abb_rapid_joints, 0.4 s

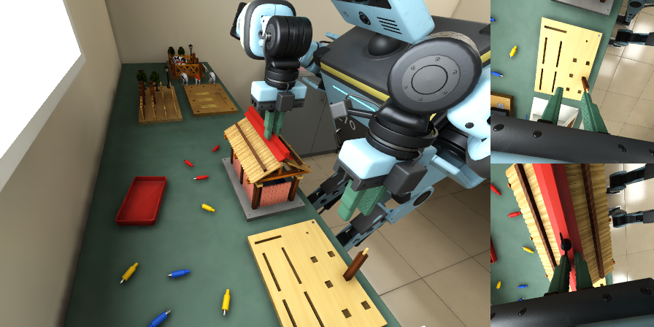R joints 141 8 -88 96 109 -92 -1, 427 39 997, 1 0 -100, -100 0 -1, 10. L joints 154 66 -98 122 -68 101 -33, 405 309 1014, 1 0 -100, -100 0 -1, 30. Torso joints 338. Base. Camera 664 473 1281, -29 -73 -62, -94 32 7
T_ROB_R: MoveAbsJ [141.4,7.8,-88.2,95.7,109.5,-92.2,-1.3], vmax, fine, tool0;
T_ROB_R: g_MoveTo 10.3;
T_ROB_L: MoveAbsJ [153.9,66.0,-98.2,121.6,-68.2,100.8,-33.0], vmax, fine, tool0;
T_ROB_L: g_MoveTo 30.0;
Set_torso [337.8];
Set_base [0.0,0.0,0.0];

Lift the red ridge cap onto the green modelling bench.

T_ROB_R: MoveAbsJ [140.9,12.6,-87.1,91.8,108.8,-95.9,-9.3], vmax, fine, tool0;
T_ROB_R: g_MoveTo 7.0;
T_ROB_L: MoveAbsJ [153.7,65.4,-98.1,121.5,-68.1,100.6,-32.5], vmax, fine, tool0;
Set_base [-0.2,0.2,0.0];
